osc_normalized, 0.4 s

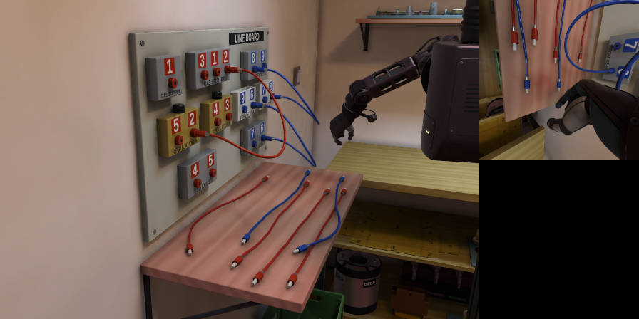R 273 -580 147, -23 -65 -72, 86 22 -47, 13, tips 12 22 104, 13 57 106, 5 37 62, -8 33 55, -18 32 50. Base. Camera 298 962 547, 21 -93 -30, -98 -22 0

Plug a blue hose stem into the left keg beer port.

[0.423, -0.116, -0.393, 0.196, -0.424, -0.484, 0.68, 0.000, 0.000, 0.000, 0.000, 0.000, 0.000, 0.000, 0.000, 0.000, 0.000, 0.000, 0.000, 0.000, 0.000, 0.000, 0.000, 0.000, 0.000]
